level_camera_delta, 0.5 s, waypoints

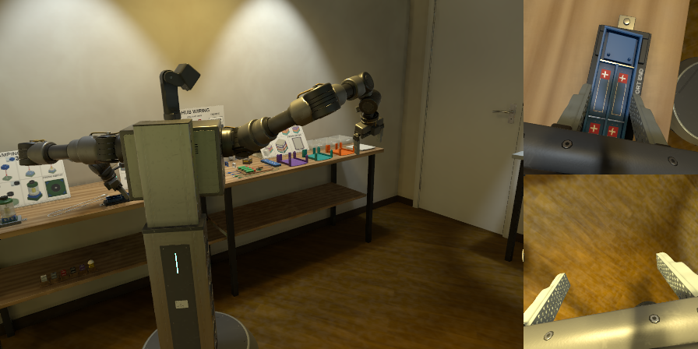R 428 327 1471, 12 90 42, 86 -30 41, 110. L -728 594 1753, 35 87 36, 52 14 -84, 48. Base. Camera 623, -1 28 96, 100 4 0

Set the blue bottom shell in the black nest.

R501501499 L503505499490500490490 B500500500
